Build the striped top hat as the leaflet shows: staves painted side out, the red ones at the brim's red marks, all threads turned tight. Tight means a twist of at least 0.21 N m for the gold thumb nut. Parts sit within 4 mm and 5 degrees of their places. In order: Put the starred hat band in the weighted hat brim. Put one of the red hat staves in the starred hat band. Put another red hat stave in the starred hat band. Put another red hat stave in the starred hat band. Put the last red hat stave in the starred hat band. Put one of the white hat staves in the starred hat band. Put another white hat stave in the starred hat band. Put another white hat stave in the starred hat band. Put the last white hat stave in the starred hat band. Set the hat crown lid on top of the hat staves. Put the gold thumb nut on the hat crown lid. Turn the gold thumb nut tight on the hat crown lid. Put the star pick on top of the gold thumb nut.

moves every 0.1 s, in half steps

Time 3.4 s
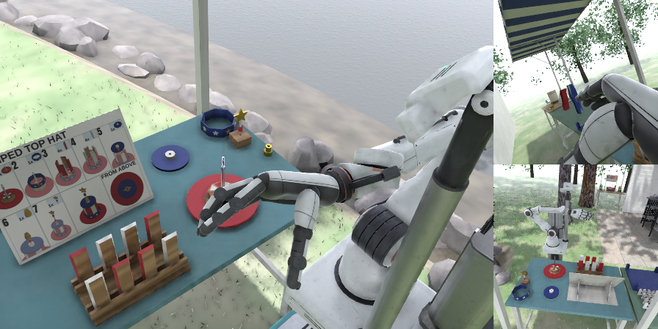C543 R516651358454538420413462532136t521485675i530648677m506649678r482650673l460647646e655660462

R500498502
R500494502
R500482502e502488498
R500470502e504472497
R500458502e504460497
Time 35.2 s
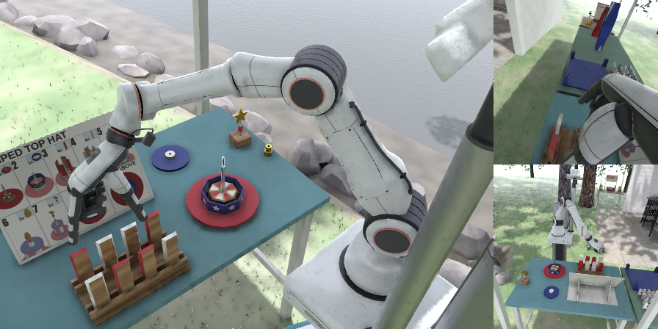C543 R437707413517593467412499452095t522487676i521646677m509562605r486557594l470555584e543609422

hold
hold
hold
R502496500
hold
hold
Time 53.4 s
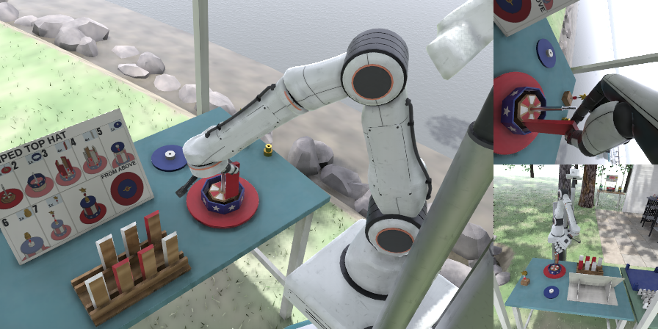C543 R506720482552579533452495588000t521552676i523579678m509564589r485560580l469560573e564596412

hold
hold
R500500500498500500500
R498504500496500501500
R498506500494502501500
R500506500494502503500
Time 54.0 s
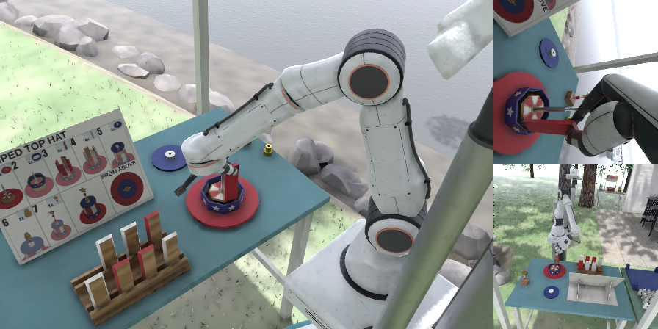C543 R505722482552580530453498588000t521552676i523579678m509564589r485560580l469560573e563597413

R500506500
R502506500
R502508500500500500500
R502508500
R502508500
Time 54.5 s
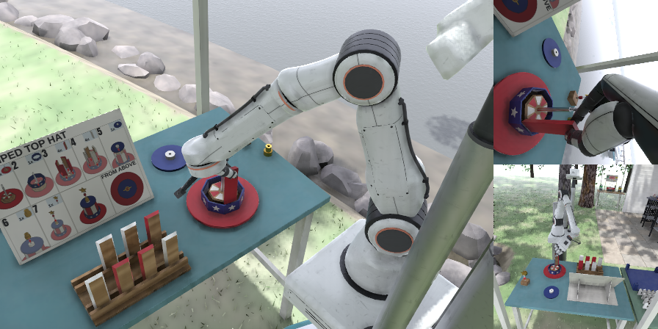C543 R505725482552580529453498588000t521552676i523579678m509564589r485560580l469560573e562597413

R502508500
R502508500
R502508500
R504508499
R504508499
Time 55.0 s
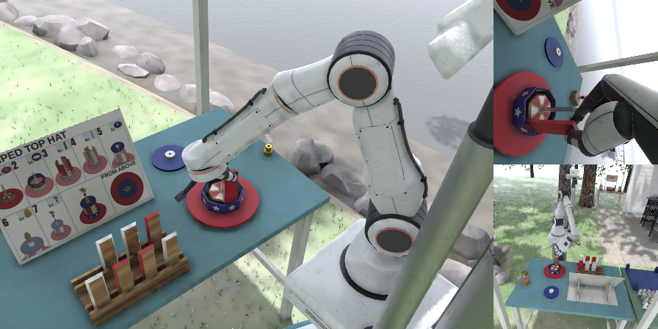C543 R505728482552580529453498588000t521552676i523579678m509564589r485560580l469560573e560598414

R502508500
R502508500
R502508500
R502508500
R502508500
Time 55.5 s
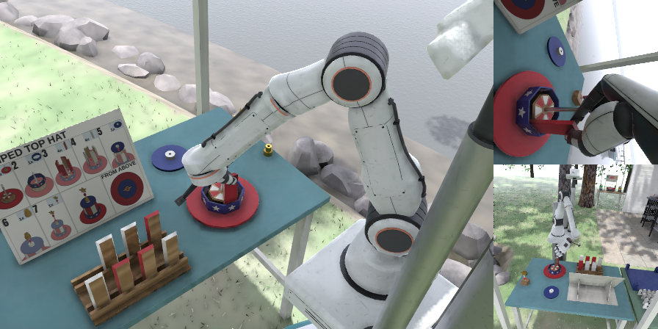C543 R505731482552580529453498588000t521552676i523579678m509564589r485560580l469560573e557599415

R502506500
R502506500
R502496500
R504496501
hold
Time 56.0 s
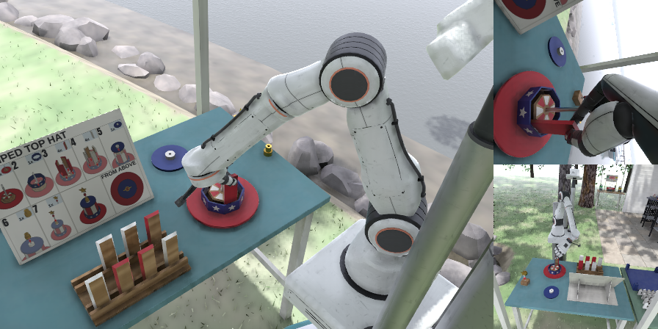C543 R505732482552580529453498588000t521552676i523579678m509564589r485560580l469560573e557600415

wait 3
Rt503515495i503484494r500501499
Rt501506498i501493498
Rt500499500i500501500r500499500
Rt500499500r500499500
Rt500499500i500502500
Rt500498500i500502500
Rt500496500i499505500m500500501r500500501l500500501
Rt500493500i498508500m500500503r500499502l500500504
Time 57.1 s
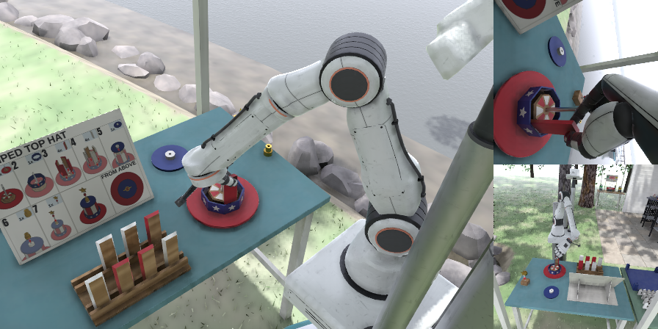C543 R505732482552580529453498588006t521547676i522584678m509564589r486560580l469559573e557600415

Rt501495500i499507500m500498510r500498509l501497507
Rt501498500m500495509r500498506l501498504
R504494499i500501500m499498509r500499504l501497507
R504478499m499501506r500500503l501498505
R502456500t500498500i500501500m499502506
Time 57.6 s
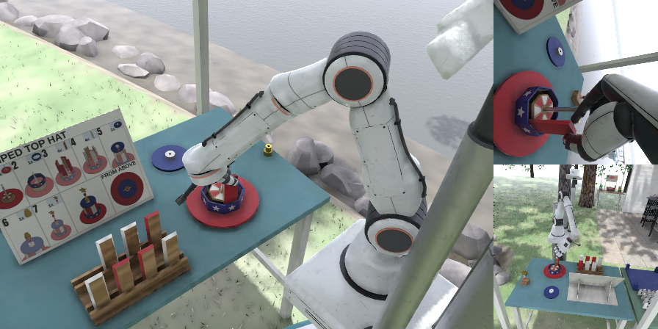C543 R505729482552580530453498588011t522544676i522590678m509562602r486557589l470555583e558599415

R490444487498498500500t500493500i500507500m500500503r500500503l501500502
R474440473498494502500t500491501i500508500m500500503r500500503l500500502
R451448456499492504500t500493500i499507500r500500503
R431460443497490505500r500500503
R418472437495488505500l501500500
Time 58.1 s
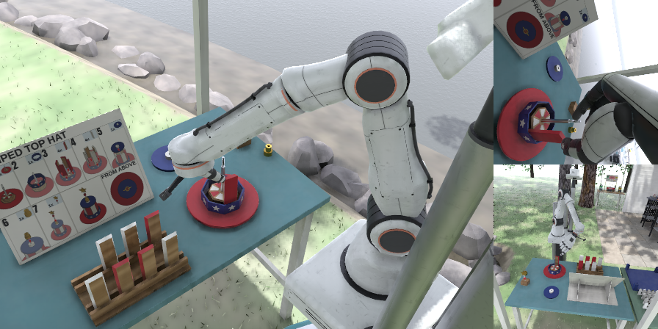C543 R492716471547583532446498584024t521535676i522598678m509562605r486557593l469555585e564596410

R414480438493488505500
R412488438493488507500
R410496438493490507500
R412504438493490507500
R415510440493492509500
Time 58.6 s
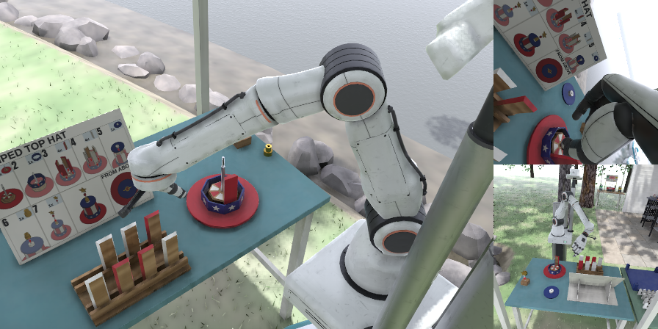C543 R467715453539586532438499578024t521535676i521598678m509562606r486557594l470555585e554600406

R422520447493496509500
R435532457493498507500
R460540475495500505500
R485538492
R500526498
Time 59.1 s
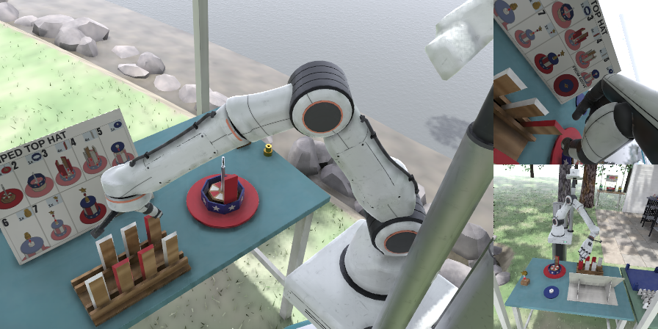C543 R454724445536589529438500578024t521535676i521598678m509562606r486557594l470555585e542607404

R504510499498500502500
hold
R502496502
Rt500501501i500497500
R500506500t500504501i500494500
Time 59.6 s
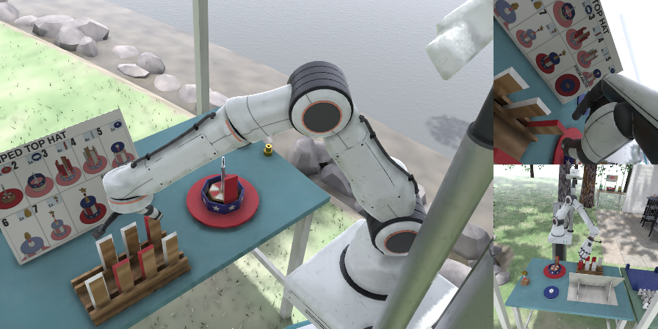C543 R454725445535589528437500578023t521535677i522597678m509562605r486557594l470555585e542607404

R498520500498500500500t500505500
R498526500t500503499i500497499
R500526500t500508498i500492498m500500498r500500498l500500498
R502520500500500500500t500502500i500499500m500500501r499500500l500500499
R504516499m500500501r500500501l500501500
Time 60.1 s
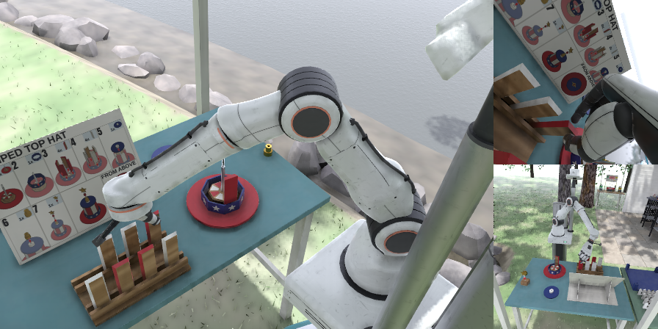C543 R453733445536589527438501578012t522543676i522590678m509561605r486557593l470555584e538610404

R502506500t500498501m500500501l500500501
R502500500i499501500
hold
Rt500502500i500498500
Rt500506500i500495500
hold
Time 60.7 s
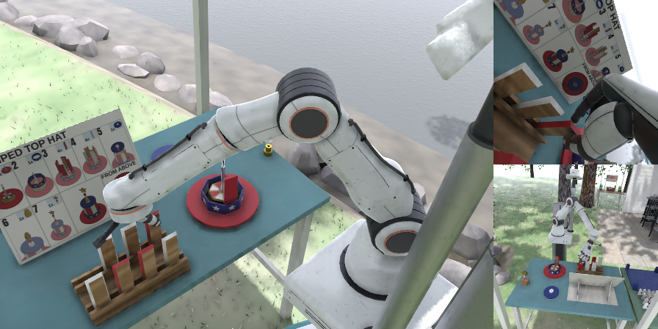C543 R453734445536589528438501578010t521544677i522589678m509562605r486557594l469555585e537611404

Rt500505500i501494500
Rt500505500i501495500
Rt500504500i501495500
Rt500505500i500495500
Rt500505500i500495500
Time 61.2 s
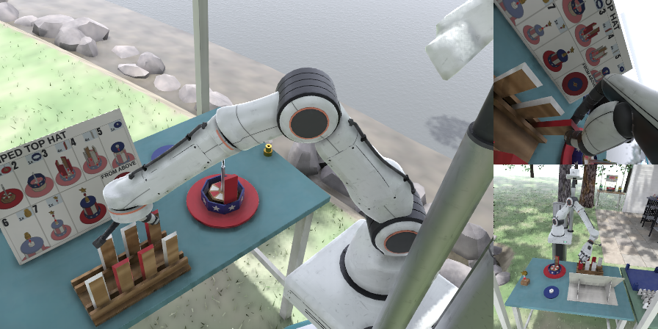C543 R453734445536589528438501578000t522551677i523582679m509562605r486557594l469555585e538611404

Rt500501500i500499500
Rt500506498i501493498m500500499r500500498l501500499
Rt501513495i502487495m500500496r500500496l501501496
Rt502519493i503481493m500499495r500500496
Ri503482493m500500495r500500496l501501496
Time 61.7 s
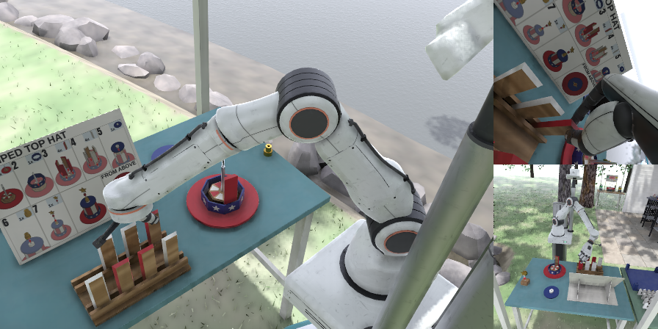C543 R453734445536589528438501578000t522552676i523580678m509561601r486557590l470556581e538611404

Rt501519494i503482493m500500495r500500496l501501496
Rm500500495r500500496
Rm500500496r500501496l500501497
Rm500500496r499501496l500501497
R504494501m500500496r499501496l500501497
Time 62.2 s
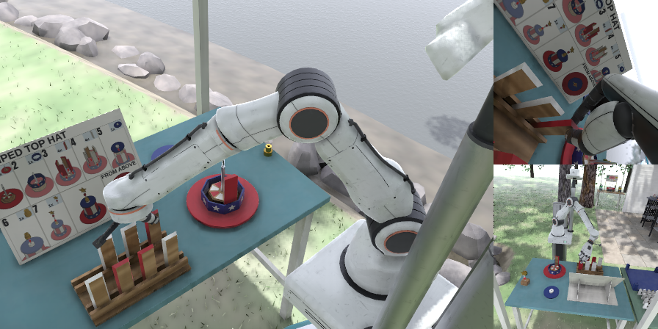C543 R453734445536589528438501578000t521553676i523580678m509562595r486558584l470558576e538611404

R504478501
R502458500m500501496r500501497l500501497
R504448501500494500500
R507450503500488500500
R514456514500472500500t502518494m500501498r499502498
